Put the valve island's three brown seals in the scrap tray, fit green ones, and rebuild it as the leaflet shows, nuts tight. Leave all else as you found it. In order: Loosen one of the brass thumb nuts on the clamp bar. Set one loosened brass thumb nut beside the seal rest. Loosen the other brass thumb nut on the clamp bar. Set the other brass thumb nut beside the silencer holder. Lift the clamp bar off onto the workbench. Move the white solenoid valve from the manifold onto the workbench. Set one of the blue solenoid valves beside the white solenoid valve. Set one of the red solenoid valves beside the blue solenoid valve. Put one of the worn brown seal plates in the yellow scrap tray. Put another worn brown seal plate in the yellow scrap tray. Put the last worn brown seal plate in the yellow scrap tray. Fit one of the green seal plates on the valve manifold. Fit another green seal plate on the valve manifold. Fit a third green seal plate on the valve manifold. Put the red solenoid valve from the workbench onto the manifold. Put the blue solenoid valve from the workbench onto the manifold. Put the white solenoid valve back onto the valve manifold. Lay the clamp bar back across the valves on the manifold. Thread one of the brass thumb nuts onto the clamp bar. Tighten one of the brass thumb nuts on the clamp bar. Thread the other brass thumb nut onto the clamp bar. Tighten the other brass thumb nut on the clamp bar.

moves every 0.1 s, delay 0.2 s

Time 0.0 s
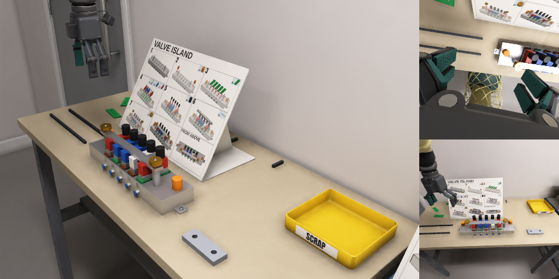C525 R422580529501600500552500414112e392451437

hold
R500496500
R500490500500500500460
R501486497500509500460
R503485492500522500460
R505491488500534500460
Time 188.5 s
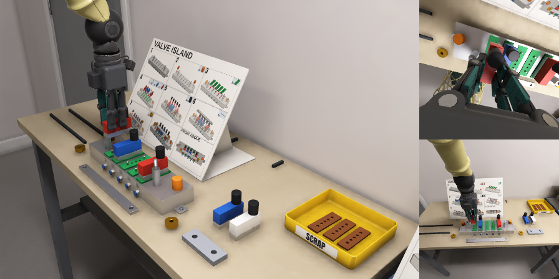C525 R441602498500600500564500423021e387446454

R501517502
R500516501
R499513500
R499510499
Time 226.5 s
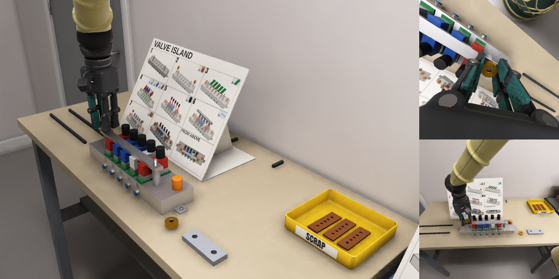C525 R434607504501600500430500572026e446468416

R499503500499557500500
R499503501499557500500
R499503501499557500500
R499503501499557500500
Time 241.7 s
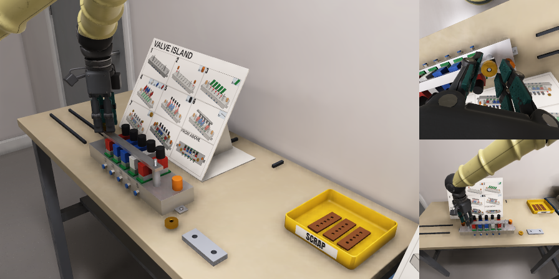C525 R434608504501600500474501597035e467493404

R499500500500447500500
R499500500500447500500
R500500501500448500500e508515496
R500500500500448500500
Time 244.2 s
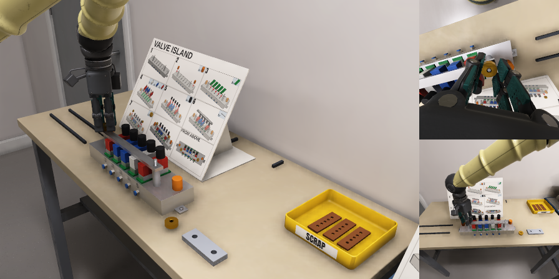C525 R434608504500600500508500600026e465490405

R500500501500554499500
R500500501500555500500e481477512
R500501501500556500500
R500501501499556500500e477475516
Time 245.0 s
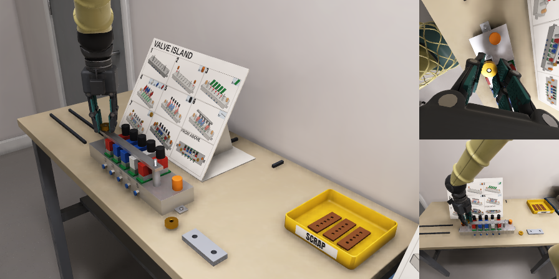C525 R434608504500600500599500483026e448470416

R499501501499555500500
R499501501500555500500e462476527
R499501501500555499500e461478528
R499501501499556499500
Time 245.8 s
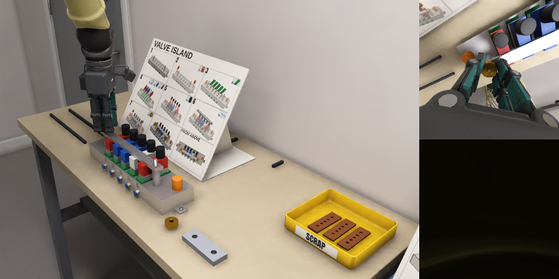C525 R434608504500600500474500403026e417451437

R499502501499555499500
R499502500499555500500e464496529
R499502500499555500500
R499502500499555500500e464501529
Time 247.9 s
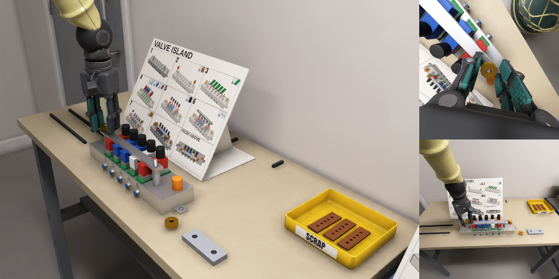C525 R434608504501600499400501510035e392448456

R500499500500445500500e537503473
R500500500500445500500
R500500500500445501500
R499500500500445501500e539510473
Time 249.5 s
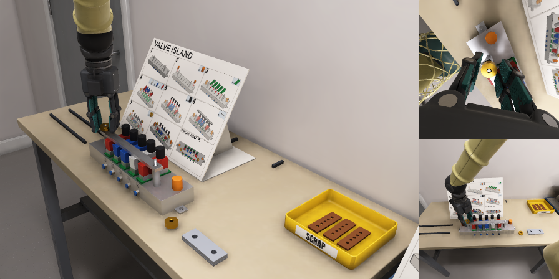C525 R434608504500600500600500510035e453475413

R500500500500444500500
R500500500500445500500e519524489
R499500501500446500500
R499500500500447500500e515521491
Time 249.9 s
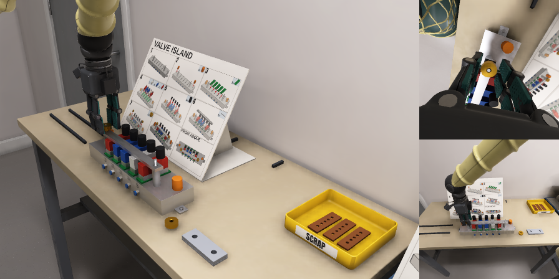C525 R434608504501600499560500580035e462486407

R500500500500447500500
R500500500500448500500e512519492
R500500501500448500500
R500500500500447500500e510518494
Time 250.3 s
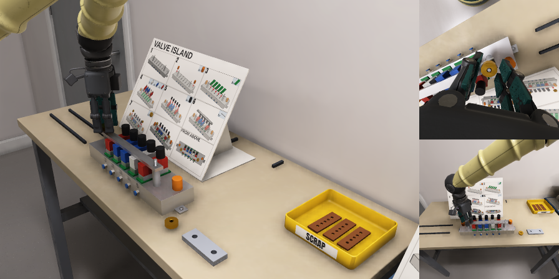C525 R434608504501600500484501599035e468494404

R500500500500447500500
R499500500500448500500e508516495
R499499500500447500500
R500500500500447500500e507515495
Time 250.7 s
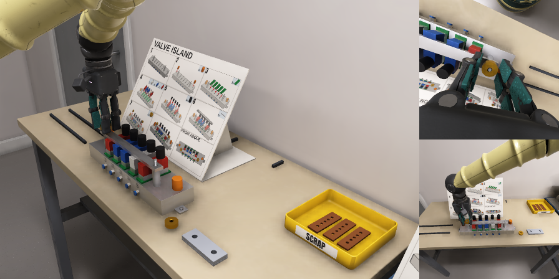C525 R434608504501600500418501558035e472501401

R500500500500459500500
R500501500500481500500
hold
R499499500500500500500
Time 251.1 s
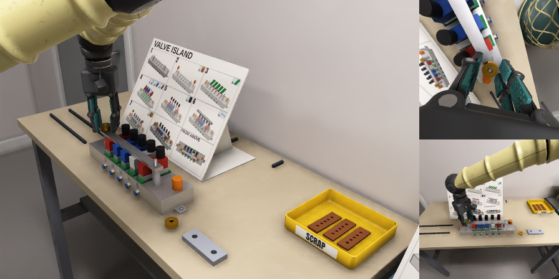C525 R434608504501600500400501495035e474506400

R499499500500500500465
hold
hold
hold
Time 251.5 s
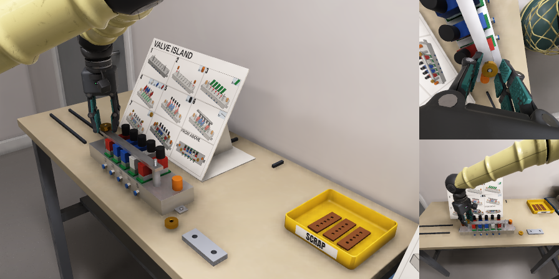C525 R433608504501600500400501494027e474505400

hold
hold
R501500501500522500500e498496502
R501500501500544500500
R501500501500553500500e494487504
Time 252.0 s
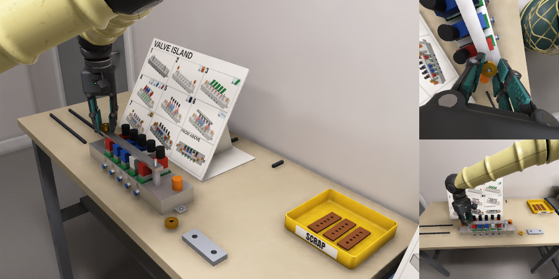C525 R433608504501600500400501498026e473505400

R501500500500554500500
R501500500500553500500e492485505
R501500501500553500500
R501500501500554500500e490484507
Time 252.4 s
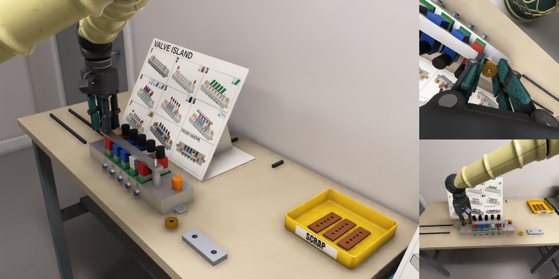C525 R434608504500600500427500569026e470499402

R501500501499554500500
R500500501499554500500e489482507
R500500501500553499500
R500500501500553499500e486479509
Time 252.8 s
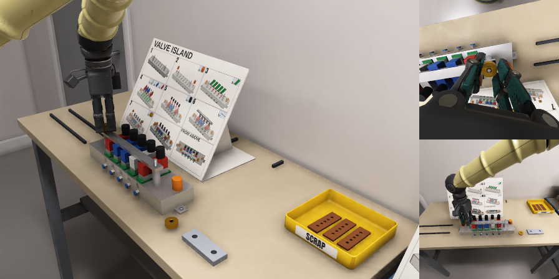C525 R434608504500600500498500600026e466492404

R500500501499555499500
R500500501499556500500e482477512
R500501501500556500500
R500501501500556500500e479475514
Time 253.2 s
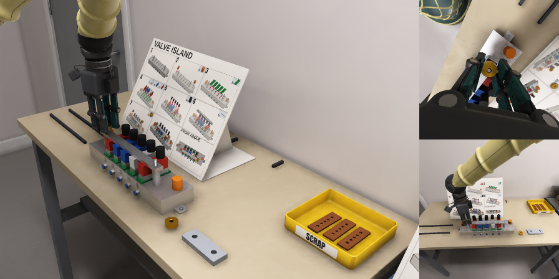C525 R434608504500600500571500570026e459482409

R500501501499555500500
R499501501499556500500e474474518
R499501501499556500500
R499501501500556500500e468474521
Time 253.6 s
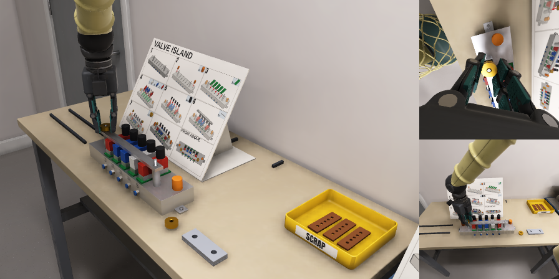C525 R434608504500600500600500495026e449471415

R499501501500555499500
R499501501499555500500e463475526
R499501501499555500500e463478528
R499501501499555499500
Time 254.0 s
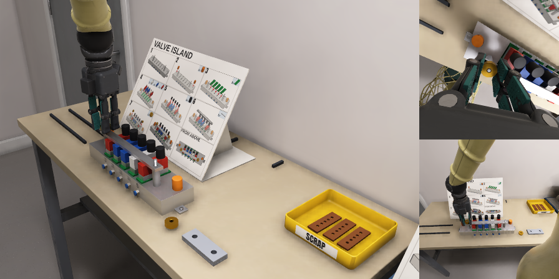C525 R434608504500600500563500422026e435460425

R499501501499556499500e459481530
R499501501499556499500
R499501500500556500500
R499501500500556500500e462490528
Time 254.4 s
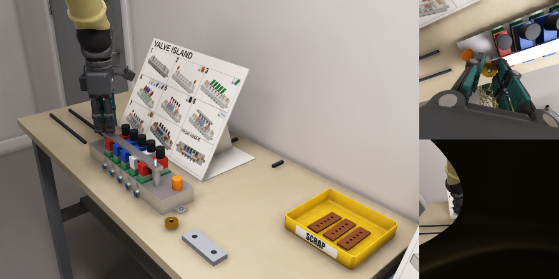C525 R434608504500600500485500401026e418452437

R499501500499557499500
R499501500499557499500e462494529
R499501500499557500500
R499501500500557500500
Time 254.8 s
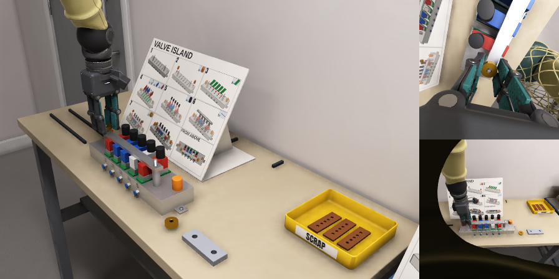C525 R434608504501600500417501444026e403448448

R499501500500557500500e463501528
R499500500499557499500e463503528
R499500500499556499500
R499500500500543500500
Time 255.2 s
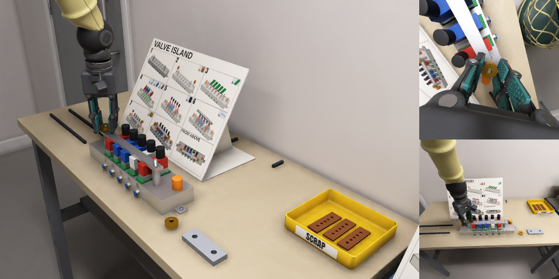C525 R434608504500600500403500525026e388449459

R499500500500523500500
hold
R499500501
hold
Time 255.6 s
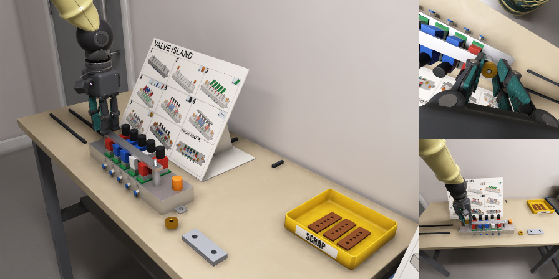C525 R434608504501600500427501568025e381450465

R499500501500500500515
R499500501500500500510
hold
R500500499
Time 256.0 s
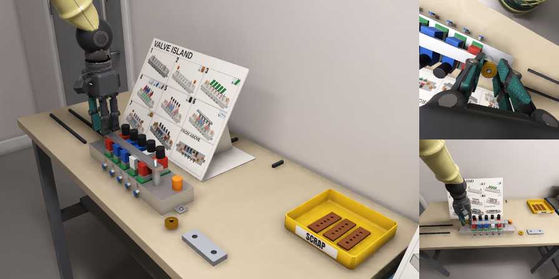C525 R434608505501600500427501568036e380450465

hold
hold
hold
R500490500500485500500e494496495
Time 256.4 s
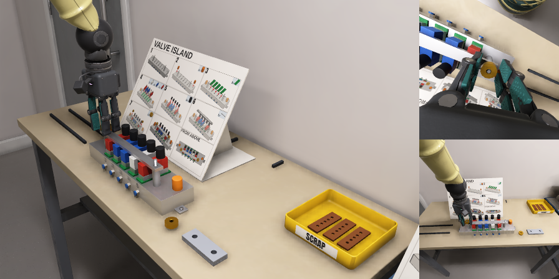C525 R434608504501600500427501568035e380450465

R501480499500469500509
R503476495500458500500
R506479489500452500500
R513488481500449500500e537490454
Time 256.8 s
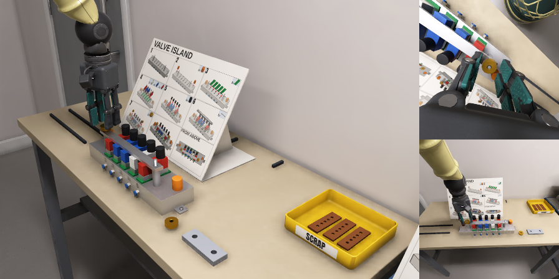C525 R434601504501600500406501535045e381446458

R518496474500449500500e547495452
R520501470500449500500e549499452
R520501469499449500500e546503451
R520501469499449500500
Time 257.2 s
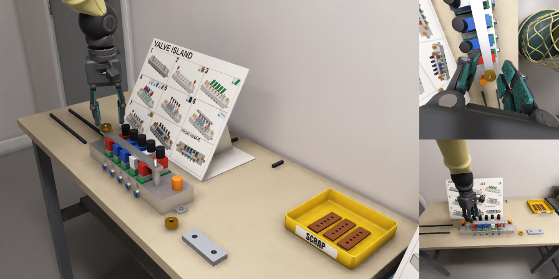C525 R441599493501600501409501459044e399443437

R521501469500449500500
R521501468500449500500
R520501468500449500500e539516441
R520501469499449499500e538521437
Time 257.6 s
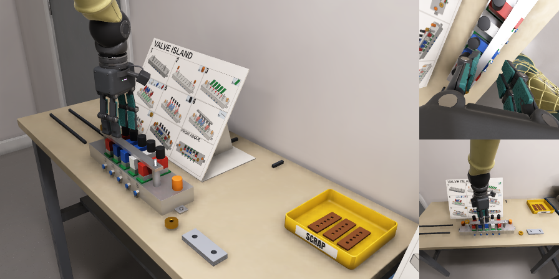C525 R450599479500600501464501407044e417447412

R520501469499449499500
R520501469499449500500
R520501469500450500500e528532436
R521501469500450499500e525536436
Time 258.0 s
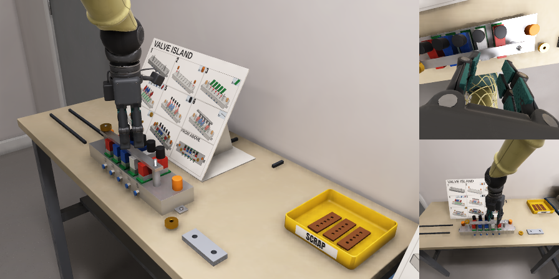C525 R459600465500600500540500408044e433458384

R520501470499451499500e520537441
R516501476499460499500e508523463
R511502482499469500500e487488503
R508502486499474500500e474465530
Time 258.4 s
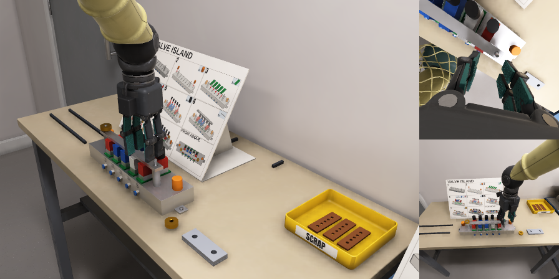C525 R468601452500600501590500456044e441472359

R507502487499474499500e476468530
R510505482499468499500e487483516
R515510476500462499500e496495504
R520518472500458500500e503504496
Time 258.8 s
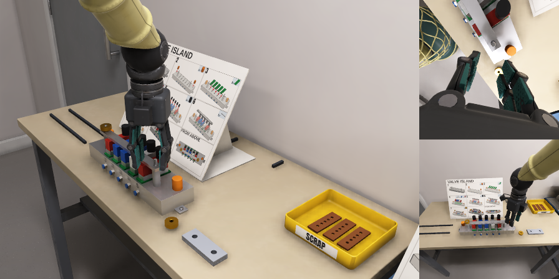C525 R471602446500600499600500498044e433461369

R520522472500455500500e510512489
R514522480500461499500e512513492
R506522488500476499500e512508504
R502519494499490499500e510505510
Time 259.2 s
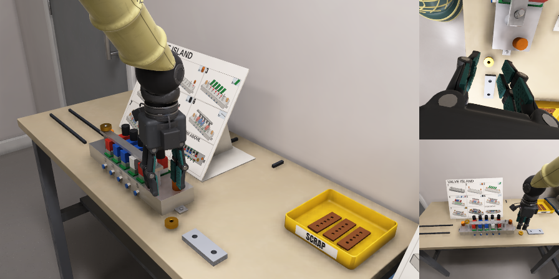C525 R480611434500600500582500557044e436465365

R502512497e506502509
R500506499e503501505
R499501500e501500502
Re500500501
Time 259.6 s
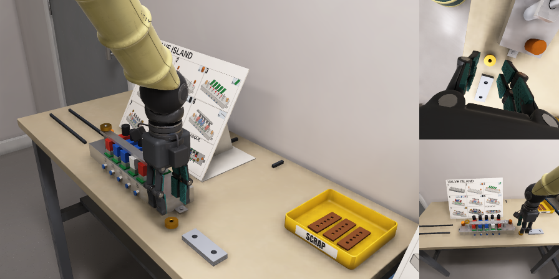C525 R481617432501600499577500564044e439467368

R500499501500500500500
R500500500
R500503501
R499510501
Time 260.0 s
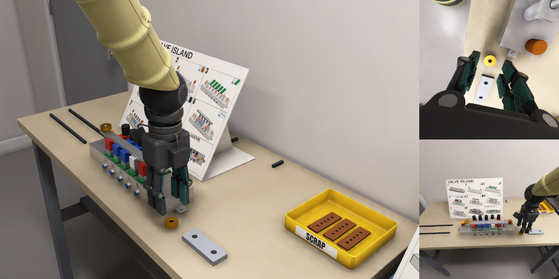C525 R481617432501600499577500564044e440467367

R499518500
R500526499
R500527500
R499521500
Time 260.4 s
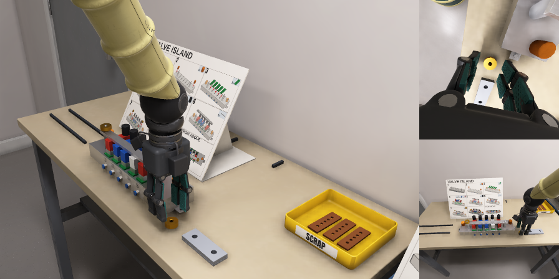C525 R480625432501600499577500564044e444470372

R499511500
R499504500
hold
R500500501
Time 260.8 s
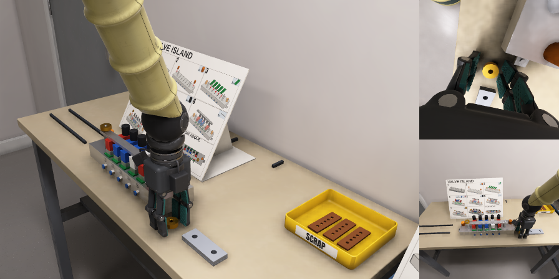C525 R480631432501600499577500564045e448472377

hold
R499499501500500500460
R499499500500500500460
R499499499500500500460
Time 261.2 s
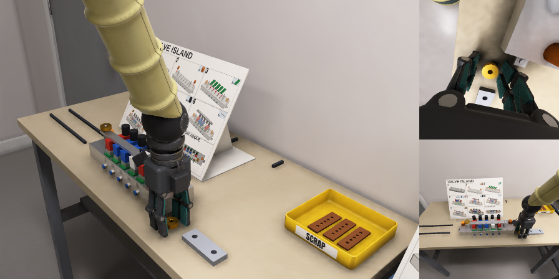C525 R480631432501600499577500564044e448472377

R500500500500500500472
R500500500
hold
hold
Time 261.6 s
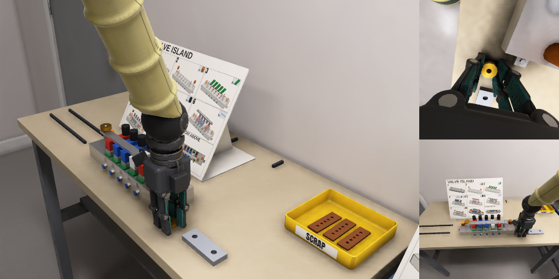C525 R480631432501600500577500564025e448472377

hold
R499492500
R500484500
R500474501e486492481
R499467502500498500500e482491476
R497458508500486500500e481492470
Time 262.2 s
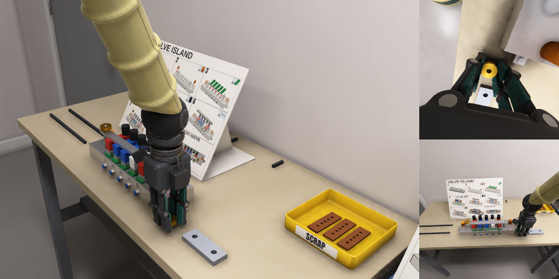C525 R481627432501600500577500564025e444470372

R494454517500471500500e481490478
R491459523499460500500e481484500
R490466527499455500500e482480517
R489473530500450500500e489487515
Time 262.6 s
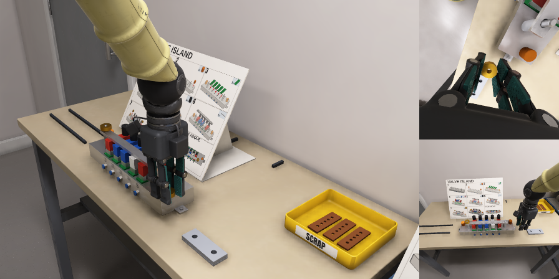C525 R479609437501600500555499583025e435464365

R490479529500446501500e501500501
R490486527500445501500
R491489527501445501500
R492498524501456500500
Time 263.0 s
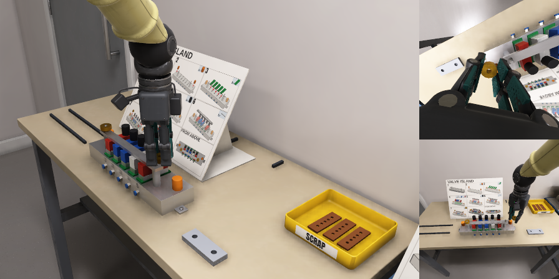C525 R475598449501600499481501598025e435463367

R494508517501472500500
R496511510500485500500
R498509504
R499504500
